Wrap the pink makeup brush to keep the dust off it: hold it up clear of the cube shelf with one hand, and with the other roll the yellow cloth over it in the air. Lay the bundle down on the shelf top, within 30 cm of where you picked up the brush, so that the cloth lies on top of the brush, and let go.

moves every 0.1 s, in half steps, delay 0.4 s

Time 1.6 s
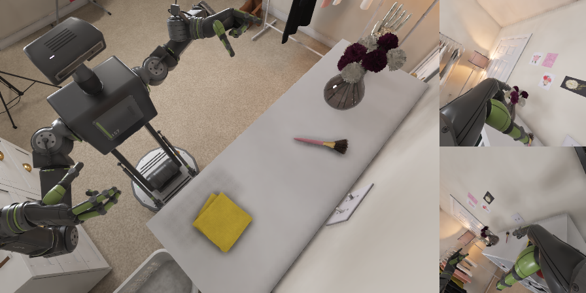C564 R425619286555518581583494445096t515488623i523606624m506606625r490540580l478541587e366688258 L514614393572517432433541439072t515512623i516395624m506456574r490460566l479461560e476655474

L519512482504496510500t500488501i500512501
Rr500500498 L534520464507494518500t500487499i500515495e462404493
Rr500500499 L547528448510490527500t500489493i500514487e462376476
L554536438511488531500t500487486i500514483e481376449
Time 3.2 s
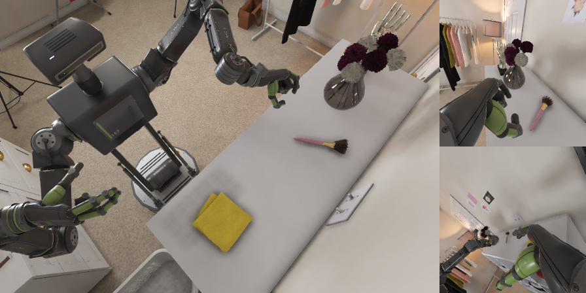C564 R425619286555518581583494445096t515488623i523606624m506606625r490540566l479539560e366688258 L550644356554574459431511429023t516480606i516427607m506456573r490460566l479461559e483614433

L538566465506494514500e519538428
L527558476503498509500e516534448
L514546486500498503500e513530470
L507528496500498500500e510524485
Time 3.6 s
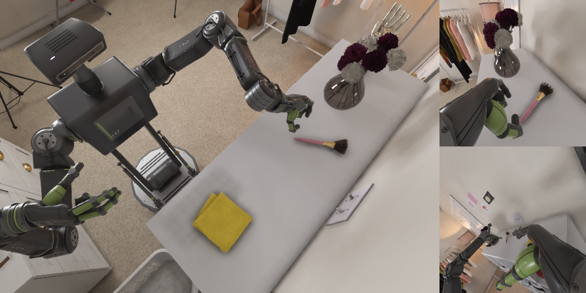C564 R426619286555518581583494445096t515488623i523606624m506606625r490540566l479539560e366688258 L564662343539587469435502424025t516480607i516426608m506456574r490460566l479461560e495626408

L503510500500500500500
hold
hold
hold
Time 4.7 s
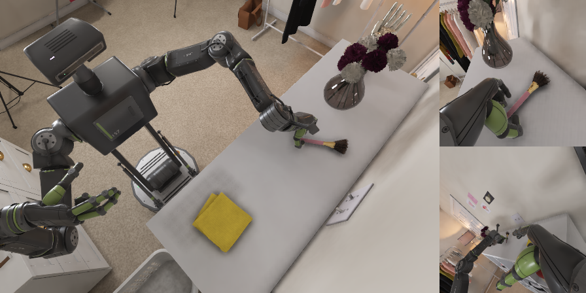C564 R425619286555518581583494445096t515488623i523606624m506606625r490540566l479539560e366688258 L568673338535589471436500423025t516480607i516426608m506456574r490460566l479461560e498632401

L499500501
L501504501500502500500
L501508501
L501510501500502500500
L501510501
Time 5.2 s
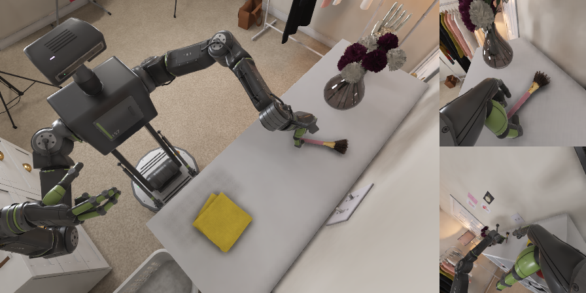C564 R425619286555518581583494445096t515488623i523606624m506606625r490540566l479539560e366688258 L568673339535589471436500423025t516480607i516426608m506456574r490460566l479461560e498632401

L503508503500502500500
L501508501
L501508501500504500500
L501508501
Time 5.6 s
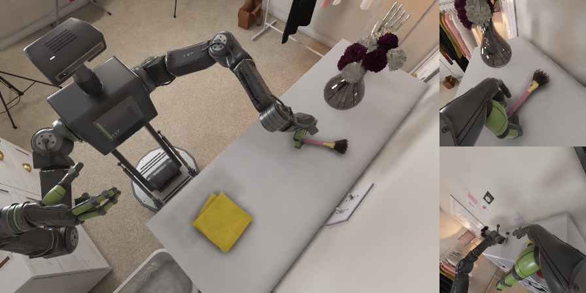C564 R425619286555518581583494445096t515488623i523606624m506606625r490540566l479539560e366688258 L569675338534589471435500424025t516480607i516426608m506456574r490460566l479461560e499633401

L500510503
L499510501
L496508501
L496508501
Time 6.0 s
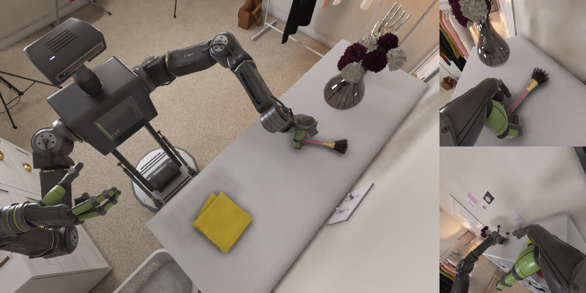C564 R425619286555518581583494445096t515488623i523606624m506606625r490540566l479539560e366688258 L570678338534589470434500425025t516480607i516426608m506456574r490460566l479461560e499634402

L497510503
L499498501
Lt499501500
hold
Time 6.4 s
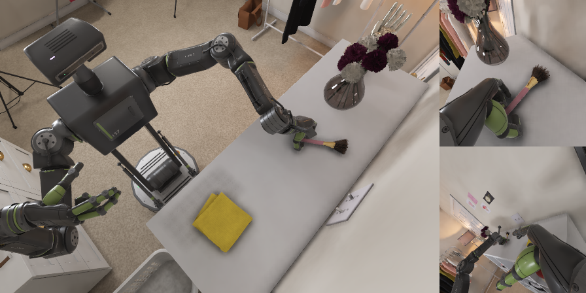C564 R425619286555518581583494445096t515488623i523606624m506606625r490540566l479539560e366688258 L570680338534589470434500425024t517480606i516426608m506456574r490460566l479461560e500635402

hold
hold
hold
R517504494494502503500t500509501i500488501m500491500 Lt500496500i500505500
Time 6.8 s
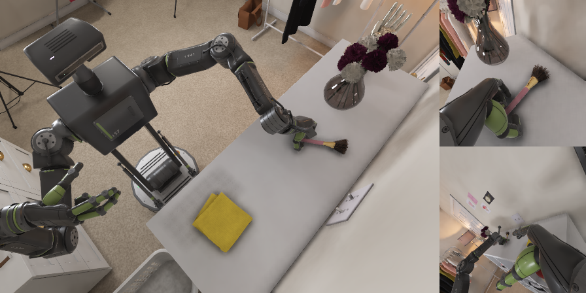C564 R425619286555518581583494445096t515488623i523606624m506606625r490540566l479539560e366688258 L570680338534589470434500425025t516481606i517426607m506456574r490460566l479461560e500635402

R541512488489504506500t500512501i500485501m500488500
R567522479484504510500t500513501i501487500m500488500 Li501505500
R585528472480506511500t500510500i501496500m500489500 Li501505500
R592532471479506513500t500506500i500497500m500495500 Li500505500
R592536474479508513500t500501500i500499500m501500500 Lt501497500i501505500
R592538474479508510500t500505500i500495500m500499500l500500499 Lt501496500i501505500
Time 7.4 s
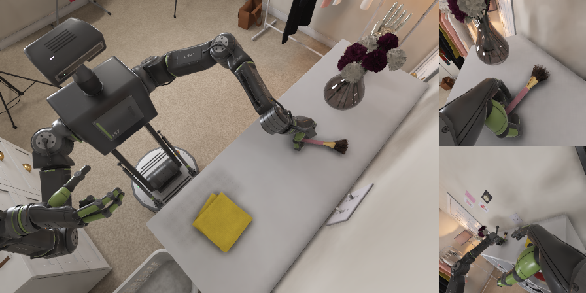C564 R432622284556524579582493444082t515498624i523592625m506597625r490540566l479539560e369686258 L570680338534589470434500425020t516478606i517430607m506456574r490460566l479461560e500635402

R591538475479508510500t500501500i500499500m500499500 Lt501496500i501505500
R589542477479508513500t500505500i500498500m500497500 Lt500496500i500505500
R589544480480508511500t500499500i500501500 Lt500496500i500505500
R588550481480508508500 Lt500496500i500505500
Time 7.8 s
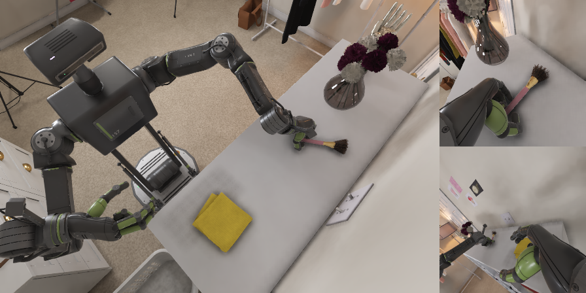C564 R452630277556542572581492441071t515504624i524589625m506591625r490540566l479539560e376683260 L570680338534589470434500425015t517476606i518435608m506456574r490460566l479461560e500635402

R585554484480508508500 L497496503t500499500i500501500
R582558487482506510500 L497490503t500495498i501505497m500500499r500500498l500500499
R576564492484506507500 L497480500t501489495i502510493m500500497r500500497l500500497
R564564499489506506500 L497470500t502485493i503514491l501500497
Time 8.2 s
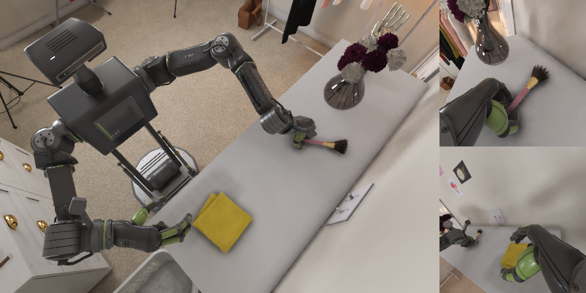C564 R470639272555555563579491439065t515508624i524587625m506588625r490540566l479539559e383680262 L570680338534589470434500425008t517471606i518441608m506456574r490460566l479461560e500635402

R548560503490504504500 L494462500t502488494m500500497r500500497
R532550507 L490454499499502499500t502486494i503514493m500500497r500500497l501499497
R517538509 L482450498499506499500i503515492m500500497
R506520506500502500500 L466450497500514500500m500500497r500500497l500500498
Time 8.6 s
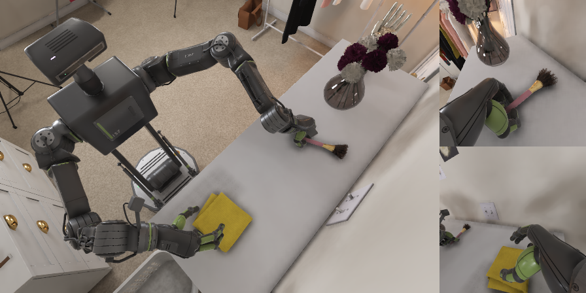C564 R490655268553567552577488438067t515506624i524588625m506588625r490540566l479539559e393681267 L570677339534589470434500425002t517467605i519444607m506456572r490460564l479461558e499634402

L453450495501522499500m500500497r500500497l500500498
R496498501 L449458497500522500500
L455470497500520500500m500500497r499499497l500499498
L465482495500516500500
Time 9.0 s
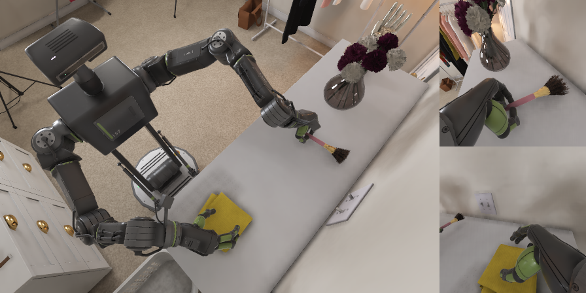C564 R497664269552570549577487437067t515506624i524588625m506588625r490540566l479539559e394684269 L569669338533589469432500427000t517465605i519444608m506456569r490460561l479460555e498631403

L473488496500512500500
L483492497m500499498r500499499l500499499
L492496500500502500500
hold
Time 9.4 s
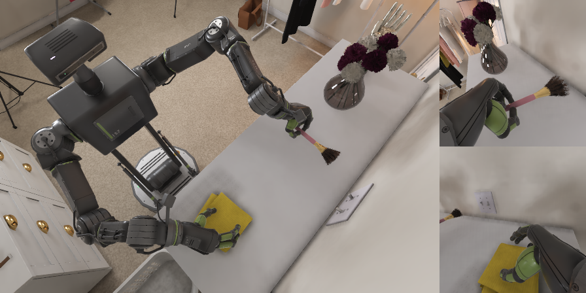C564 R497665269552570549576487437067t515506624i524588625m506588625r490540566l479539559e395685269 L558660337528589464421500439000t517465605i519444608m506456565r490459558l479460552e496626411

Lt503487493r500498499
hold
hold
R494496500
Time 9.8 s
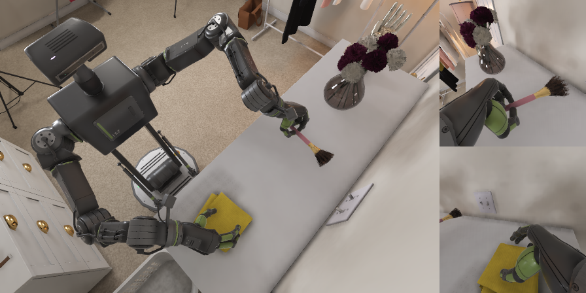C564 R497665269552570549576487437067t515506624i524588625m506588625r490540566l479539559e395685269 L555660337526589463418500443001t517465605i519444608m506455563r490458557l478459551e495625412

R492496500 L496496499
hold
hold
hold
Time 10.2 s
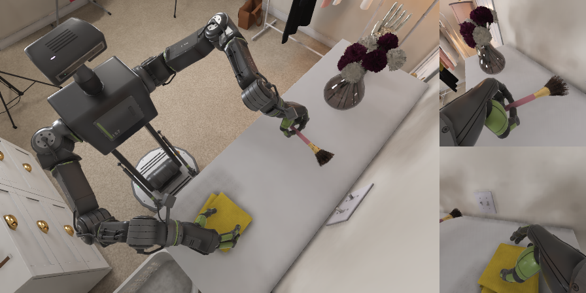C564 R497665269552570549576487437067t515506624i524588625m506588625r490540566l479539559e395685269 L555660337526589463418500443001t517465605i519444608m506455563r490457556l478459551e495625412

hold
R497502500
R494506500
R493508499
R493508499
R494508500
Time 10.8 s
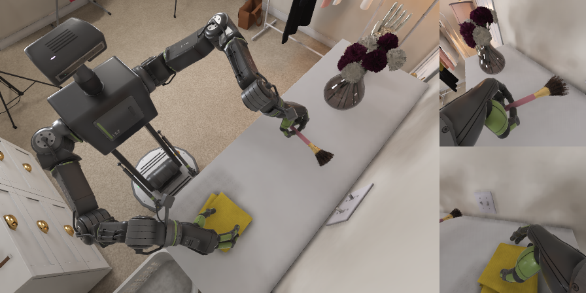C564 R496665269552570549576487437067t515506624i524588625m506588625r490540566l479539559e394685269 L555660336526589463418500443001t517465605i519444608m506455563r490457556l478459551e495625412

R494508500
R493510499
R493510499
R494508500
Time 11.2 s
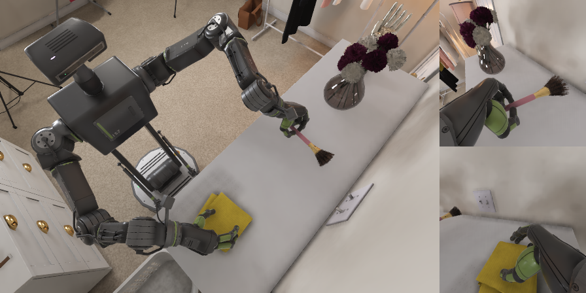C564 R496667269552570549576487437067t515506624i524588625m506588625r490540566l479539559e393687269 L555660336526589463418500443001t517465605i519444608m506455563r490457556l478459551e495625412

R496508501 Li504515489
R497510500
R497510500
R496510501
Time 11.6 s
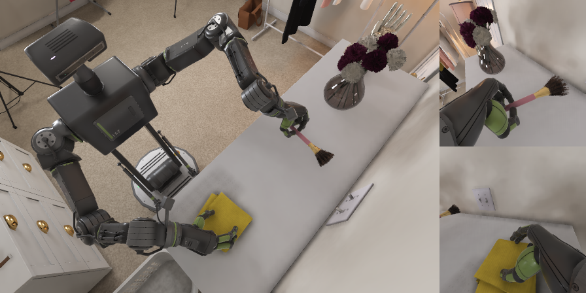C564 R495670269552570549576487437067t515506624i524588625m506588625r490540566l479539559e392688269 L555660336526589463418500443001t517465605i519444608m506455563r490457556l478459551e495625412

R496510501
R497510500
R497512500
R499516501t498499500
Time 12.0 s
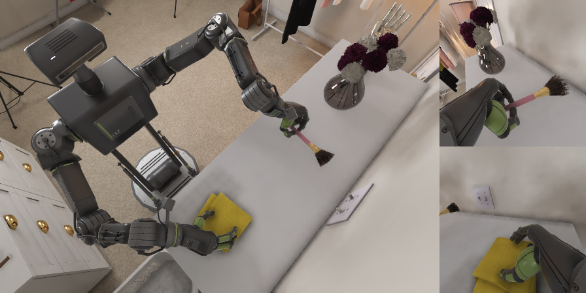C564 R495672269552570549576487437067t515506624i524588625m507588625r490540566l479539559e392690269 L555660336526589463418500443001t517465605i519444608m506455563r490457556l478459551e495625412

R499518501t496499500m499500500
R499520501
R500498500500500500500t494498500
Rt492497500
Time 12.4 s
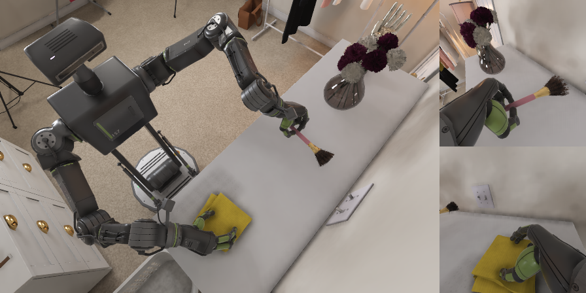C564 R495674269553570549576487437066t518507624i524588625m507588625r490540566l479539559e391691269 L555659337526589463418500443001t517465605i519444608m506455563r490457556l478459551e495625412

Rt492497499
Rt493498499
R496504501
Rt493499499
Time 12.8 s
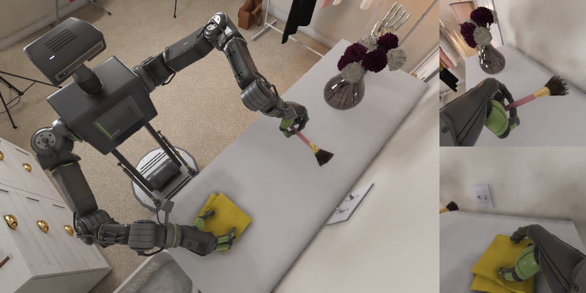C564 R495674269553569549576487437065t519507625i524588625m507588625r490540566l479539559e391691269 L555659337526589463418500443001t517465605i519444608m506455563r490457556l478459551e495625412

hold
R497504500499500501500t496505500i500495500m500495500 Lt503488494
R497506500t498506500
Rt499506500i500495500m500495500
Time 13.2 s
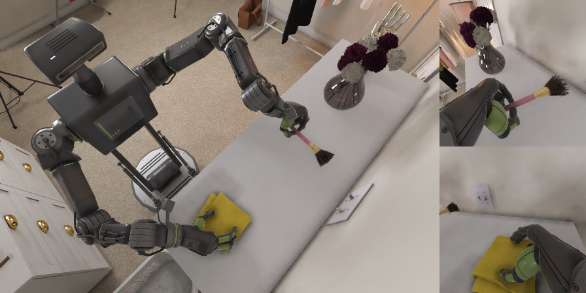C564 R495673269553569549576487437066t516506624i524588625m506587625r490540566l479539559e391691269 L555660337526589463418500443001t517465605i519444608m506455563r490457556l478459551e495625412

Rt499506500i500495500m500495500
Rt498505500i500495500m500495500
Rt498505500i500495500m500495500
Rt498505500i500495500m500495500
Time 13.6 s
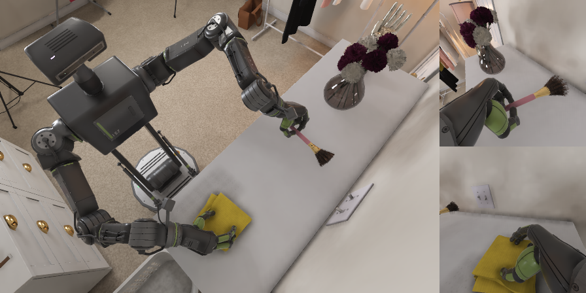C564 R495673269553570549576487436060t517509624i524583625m506584625r490540566l479539559e391691269 L555659337526589463418500443001t517465605i519444608m506455563r490457556l478459551e495625412

Ri500495500m500495500
Rt497504500i500495500m500495500
Rt497504500i500495500m499495500
Rt497499500i500495500m499494500
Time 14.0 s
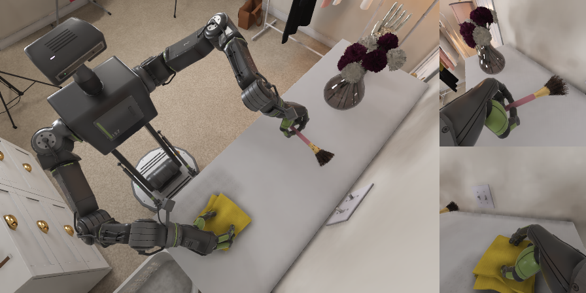C564 R495673269553570549576487437051t518513624i524577625m507581625r490540566l479539559e391691269 L555659336526589463418500443001t517465605i519444608m506455563r490457556l478459551e495625412

Ri500495500m499494500
Ri500495500m500494500
Ri500495500m500494499
Ri500495500m500493499
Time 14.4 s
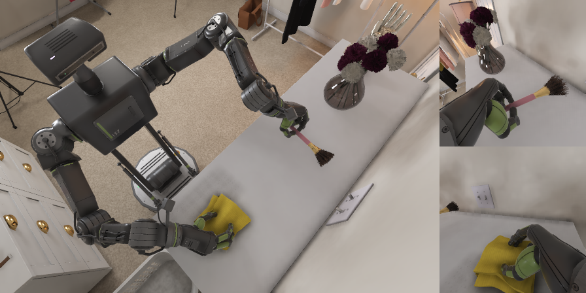C564 R495673269553570549576487437044t518516624i524571625m507577626r490540566l479539559e391691269 L555659336526589463418500443001t517465605i519444608m506455563r490457556l478459551e495625412

Ri500495500
Ri500495500m499494500
Ri500494500m499494500
Ri500494500
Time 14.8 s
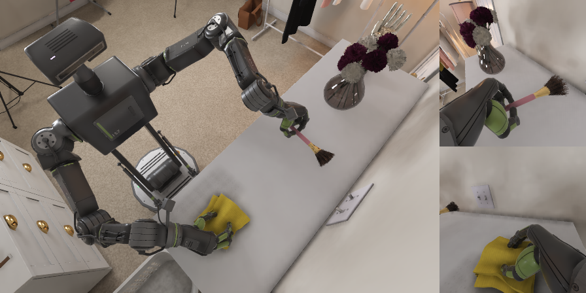C564 R495673269553570549576487437038t517514624i524564626m507572626r490540566l479539559e391691269 L555660336526589463418500443001t517465605i519444608m506455563r490457556l478459551e495625412

Ri500494500m500493499
Ri500494500m500493499
Ri500493499m500493499
Ri500493499m499493499
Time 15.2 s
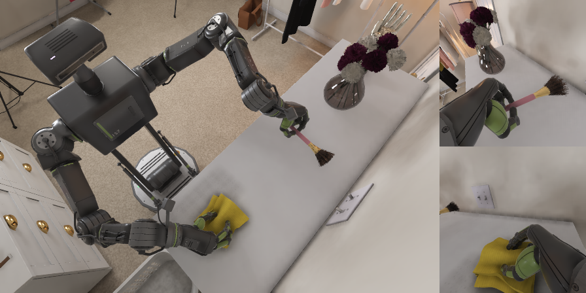C564 R495673269553570548576486437033t517514624i524558626m506568626r490540566l479539559e391691269 L555659337526589463418500443001t517465605i519444608m506455563r490457556l478459551e495625412

Ri499494498m499493499
Ri499496499m499496499
Rt499516498i498495498m499493497r500501499l500500499
Rt500528495i497491496m499489495r500500497l501500498
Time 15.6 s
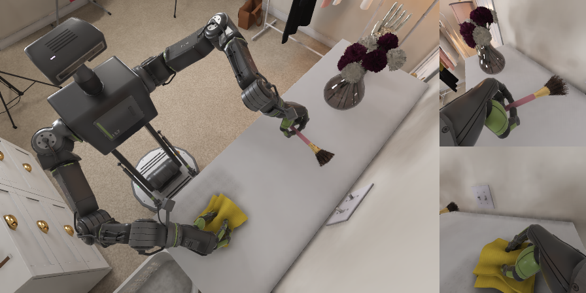C564 R495673269553570548576486436028t517514624i525551626m507563626r490540566l479539559e391691269 L555660336526589463418500443001t517465605i519444608m506455563r490457556l478459551e495625412

Rt501535491i495486494m499485493l501500497
Rt501530491i495486494m499486494r500500497
Rt501528491m499487494r500500497l501500497
Rt501529490m499486494r500500497
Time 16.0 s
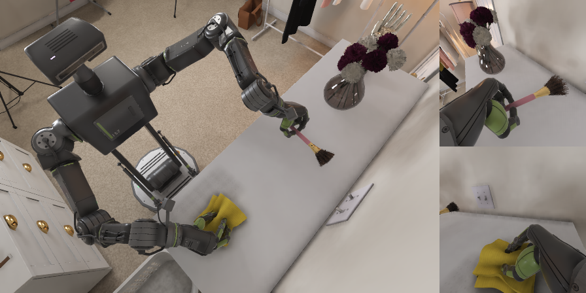C564 R495673269553570548576486437017t517521624i524547625m506559625r490540565l479539558e391691269 L555659337526589463418500443001t517465605i519444608m506455563r490457556l478459551e495625412

Rt502530490m500486495r500500497l500501498
Rt502531489m500486494r500501497l500500498
Rm499486493l500501498
Rt501531489m497486493r500501498l500501498
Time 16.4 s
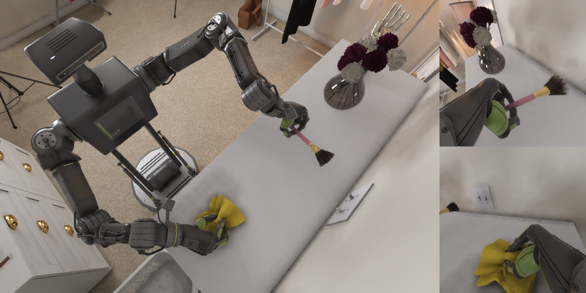C564 R495673269553570549576486437011t517525624i523546624m505555624r490540561l479539555e391691269 L555660337526589463418500443001t517465605i519444608m506455563r490457556l478459551e495625412

Rr500501498
Ri495486493l500501499
Rt502532489m497486493r500501499l500501499
Rr499501499
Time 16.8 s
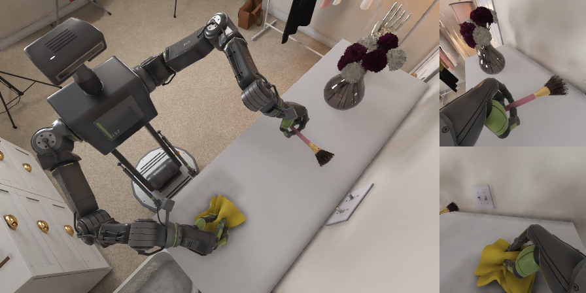C564 R495673269553570548576486437009t517525624i523547625m506553624r490541558l479540552e391691269 L555659337526589463418500443001t517465605i519444608m506455563r490457556l478459551e495625412

hold
Rr500501499 Lt504488495i504516488
hold
hold
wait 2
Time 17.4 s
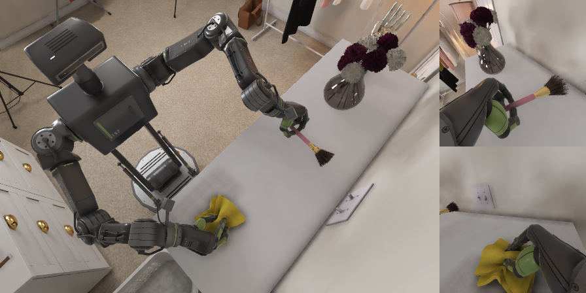C564 R495673269553570548576486437009t517526624i524548625m507553625r490542556l478542551e391691269 L555659337526589463418500443001t517465605i519444608m506455563r490457556l478459551e495625412

hold
R497504500
R499498501
R499488501
